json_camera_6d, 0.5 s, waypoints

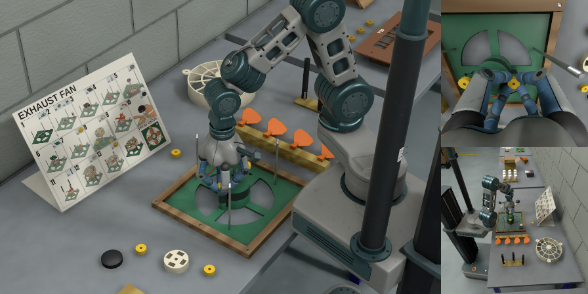R 5 93 1705, 1 78 62, -99 9 -10, 18, tips 0 -20 157, 17 0 157, 0 18 157, -20 0 157. Base. Camera 2024, 0 -78 -63
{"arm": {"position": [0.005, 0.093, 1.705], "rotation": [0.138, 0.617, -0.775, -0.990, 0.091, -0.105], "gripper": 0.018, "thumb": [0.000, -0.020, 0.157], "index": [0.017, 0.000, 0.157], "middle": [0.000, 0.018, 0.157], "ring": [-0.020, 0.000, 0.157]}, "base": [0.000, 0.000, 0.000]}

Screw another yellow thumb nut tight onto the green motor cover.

{"arm": {"position": [0.005, 0.091, 1.705], "rotation": [-0.271, 0.602, -0.751, -0.963, -0.166, 0.214], "gripper": 0.003, "thumb": [0.000, 0.005, 0.142], "index": [-0.020, 0.000, 0.131], "middle": [0.000, -0.019, 0.129], "ring": [0.018, 0.000, 0.131]}, "base": [0.000, 0.000, 0.000]}
